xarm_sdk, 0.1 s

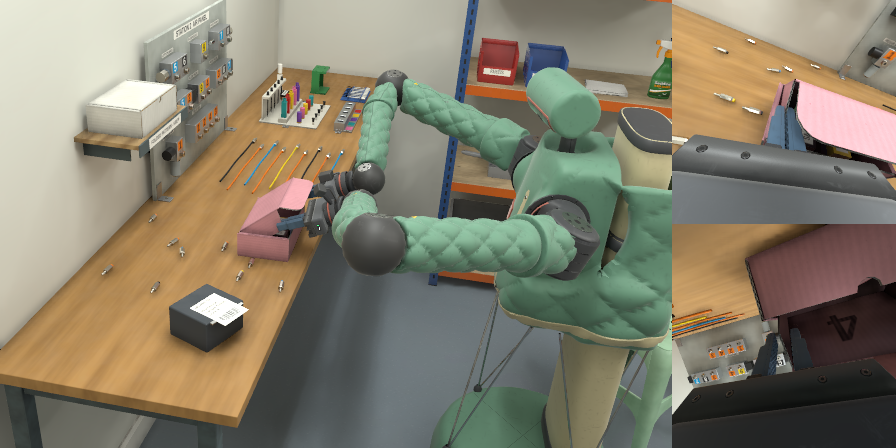R 733 -88 99, 93 -7 -36, 9 99 5, 20. L 742 100 98, 93 0 -36, 4 -100 8, 2. Base. Camera 460 1754 990, 8 -88 -46, -99 -12 6
right.set_servo_cartesian([732.8, -88.1, 98.5, 171.9, 68.4, 167.1])
right.set_gripper_position(153)
left.set_servo_cartesian([742.3, 99.6, 98.2, 167.6, -68.3, 13.6])
left.set_gripper_position(14)
base.move(0.0, 0.0, 0.0)

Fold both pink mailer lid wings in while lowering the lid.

right.set_servo_cartesian([707.0, -88.4, 108.9, 175.1, 68.7, 171.2])
left.set_servo_cartesian([742.3, 99.6, 98.0, 167.3, -68.2, 13.9])
left.set_gripper_position(1)
